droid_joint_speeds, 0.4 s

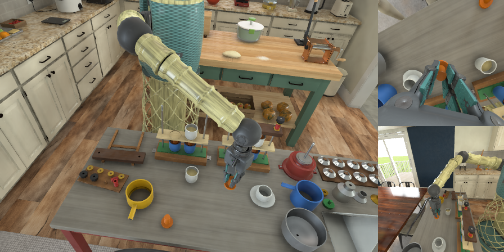R joints 106 1 51 62 -55 -66 -75, 904 105 1000, 1 1 -100, -85 -53 -1, 18. Torso joints 735. Camera 1343 -193 1674, -73 19 -66, 19 98 7

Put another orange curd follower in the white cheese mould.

[0.42, 0.31, -0.07, 0.86, 0.00, 0.22, 0.62, 0.87, -0.003]
